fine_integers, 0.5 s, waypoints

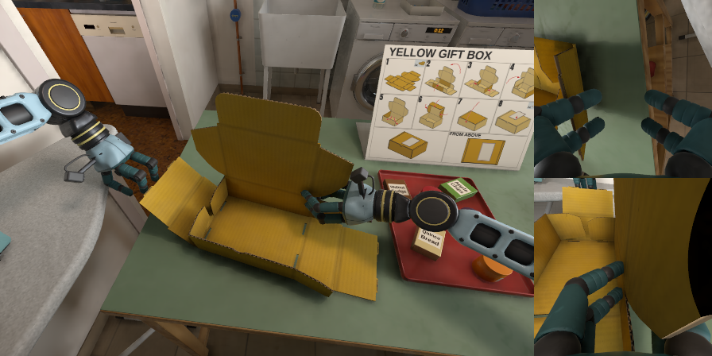R 464 -76 74, 38 85 -36, 92 -37 10, 0, tips 19 -4 129, 19 8 130, -19 6 131, -19 -6 130. L 478 290 70, -14 -45 -88, 25 85 -47, 42, tips 19 29 113, 19 -29 113, -19 -29 114, -19 29 114. Base. Head 2 47. Camera 129 3 492, 68 3 -73, 4 -100 0
46390,-7638,7376,-17822,-12941,-13133,0,1909,-437,12903,1857,791,13043,-1857,641,13051,-1857,-614,13047,47819,28989,6988,-4207,-29505,7302,4187,1862,2911,11322,1857,-2896,11349,-1857,-2859,11371,-1857,2890,11351,0,0,0,377,8214

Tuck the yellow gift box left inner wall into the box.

46586,-7642,6605,-17925,-12848,-12716,0,1861,1581,11671,1857,-2469,10812,-1857,-2608,10689,-1857,2469,10829,45493,20674,8495,-3997,-27982,10980,4179,1877,2873,11364,1857,-2886,11400,-1857,-2886,11380,-1857,2845,11401,7,-2,-1,383,8210
